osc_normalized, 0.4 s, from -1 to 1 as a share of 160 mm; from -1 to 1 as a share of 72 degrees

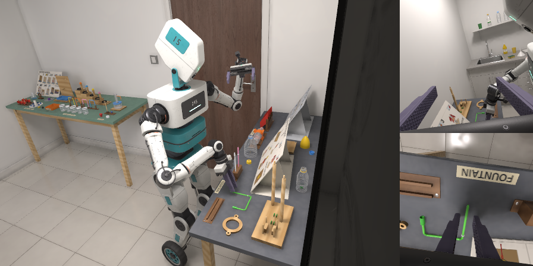R 422 -84 38, 33 6 -94, -17 99 0, 28. L 290 254 515, 44 -89 -10, -89 -43 -12, 128. Base. Camera 1021 -1060 987, -56 69 -47, 80 59 -9

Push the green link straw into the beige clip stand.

[0.047, 0.005, -0.129, -0.004, -0.004, 0.000, 0.57, 0.000, 0.000, 0.000, 0.000, 0.000, 0.000, -1.00, 0.000, 0.000, 0.000]
